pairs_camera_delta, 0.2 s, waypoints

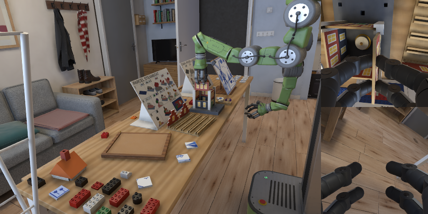R 675 40 1663, -64 23 74, 32 -79 52, 29, tips 18 -23 147, 18 22 147, -18 22 147, -18 -22 147. L 253 -152 1331, 11 90 41, -48 41 -77, 0, tips 18 7 146, 18 -7 146, -18 -7 146, -18 7 146. Base. Camera 1278, -7 -94 -34

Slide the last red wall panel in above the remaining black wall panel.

R: position x=+0 y=+0 z=+0 grip=+1 thumb thumb_x=+0 thumb_y=+0 thumb_z=+0 index index_x=+0 index_y=+0 index_z=+0 middle middle_x=+0 middle_y=+0 middle_z=+0 ring ring_x=+0 ring_y=+0 ring_z=+0 | L: position x=+0 y=+5 z=+1 rotation rx=+0.0 ry=+0.0 rz=+0.0 thumb thumb_x=+0 thumb_y=-16 thumb_z=-8 index index_x=+0 index_y=+24 index_z=-13 middle middle_x=+0 middle_y=+22 middle_z=-12 ring ring_x=+0 ring_y=-23 ring_z=-13 | base forward=+0 left=+0 turn_left=+0.0
